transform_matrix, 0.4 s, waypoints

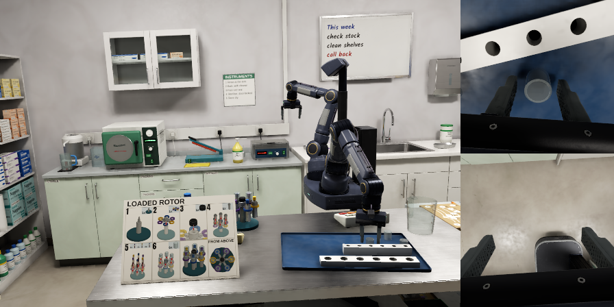R 169 -493 423, 1 -28 -96, -100 -4 0, 110. L 81 702 33, 0 0 -100, 89 -46 0, 50. Base. Camera 662 2105 690, -2 -98 -19, -100 3 -4
right matrix: 0.035 -0.999 0.007 0.169 -0.960 -0.036 -0.277 -0.493 0.277 0.003 -0.961 0.423; gripper: 0.110
left matrix: 0.459 0.888 0.002 0.081 0.888 -0.459 -0.001 0.702 0.000 0.003 -1.000 0.033; gripper: 0.050
base: 0.000 0.000 0.000

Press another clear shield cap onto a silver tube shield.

left matrix: 0.460 0.888 0.003 0.080 0.888 -0.460 0.000 0.702 0.001 0.003 -1.000 0.032; gripper: 0.010
